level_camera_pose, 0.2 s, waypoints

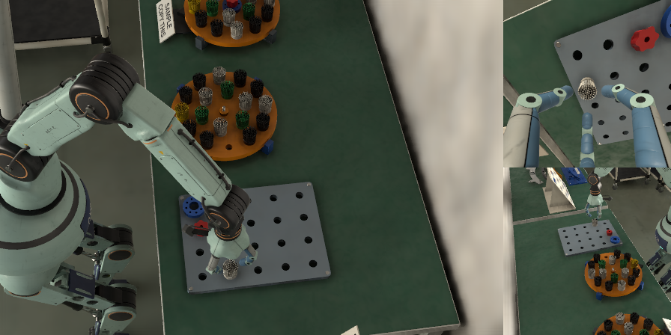R -14 1555 722, 1 100 0, 64 0 77, 50, tips 0 -33 146, 29 16 147, -28 17 146. Base. Camera 1649, 2 85 53, 100 -3 0
R496889430501600500564500577050t500500500i500500500m500500500 B500500500

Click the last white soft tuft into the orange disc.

R497899430500600501564499577039t500506500i494497500m504497500
